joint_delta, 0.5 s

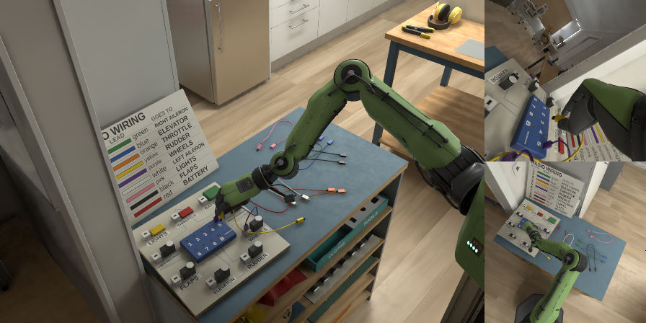R joints -32 115 108 -29 95, 568 -454 1008, 40 -34 -85, 91 19 36, 2, tips 15 35 124, 16 59 126, 7 45 63, -10 43 57. Torso joints 663. Base. Camera 801 379 1941, -26 -71 -66, -93 37 -4

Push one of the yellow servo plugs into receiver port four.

R371633426502456498t501510497i501491498r500500500 B500500500
